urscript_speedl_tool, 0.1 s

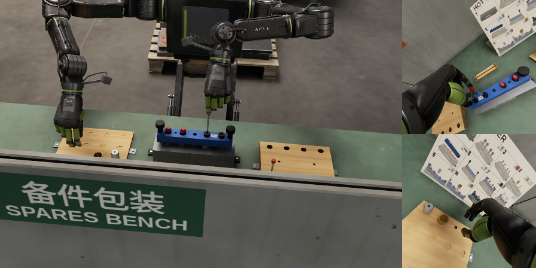R -340 970 1013, 0 100 0, -7 0 -100, 25, tips 15 27 125, 24 67 125, 6 67 125, -10 40 66, -22 39 59. L 60 857 1038, -3 100 0, 8 0 100, 1, tips 15 -35 124, 16 -57 125, 7 -44 69, -9 -40 62, -20 -38 56. Base. Camera 1869, 3 68 73, 100 -4 0

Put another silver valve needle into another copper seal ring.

speedl(in_tool([0.000, 0.000, 0.000, 0.00, 0.00, 0.00]), a=5) # right
rq_move(187) # right
set_thumb([0.000, 0.000, 0.000]) # right
set_index([0.000, 0.000, 0.000]) # right
set_middle([0.000, 0.000, 0.000]) # right
set_ring([0.000, 0.000, 0.000]) # right
set_little([0.000, 0.000, 0.000]) # right
speedl(in_tool([0.002, -0.001, 0.008, 0.00, 0.00, 0.00]), a=5) # left
rq_move(255) # left
set_thumb([0.000, 0.000, 0.000]) # left
set_index([0.000, 0.000, 0.000]) # left
set_middle([0.000, 0.000, 0.000]) # left
set_ring([0.000, 0.000, 0.000]) # left
set_little([0.000, 0.000, 0.000]) # left
set_base([0.000, 0.000, 0.00])
